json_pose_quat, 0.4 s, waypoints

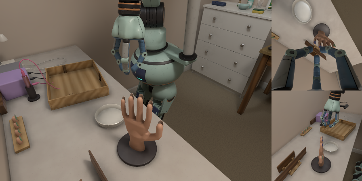R 356 327 317, 13 10 -99, -29 96 6, 22, tips 0 -20 146, 16 9 145, -16 9 145. Base. Camera 610 724 579, -47 -66 -59, -81 58 -1
{"arm": {"position": [0.356, 0.327, 0.317], "rotation": [0.073, -0.144, 0.986, 0.042], "gripper": 0.022, "thumb": [0.000, -0.020, 0.146], "index": [0.016, 0.009, 0.145], "middle": [-0.016, 0.009, 0.145]}, "base": [0.000, 0.000, 0.000]}

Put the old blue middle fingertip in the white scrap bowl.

{"arm": {"position": [0.361, 0.404, 0.301], "rotation": [0.002, 0.036, 0.999, 0.001], "gripper": 0.027, "thumb": [0.000, -0.022, 0.146], "index": [0.019, 0.011, 0.146], "middle": [-0.019, 0.011, 0.146]}}
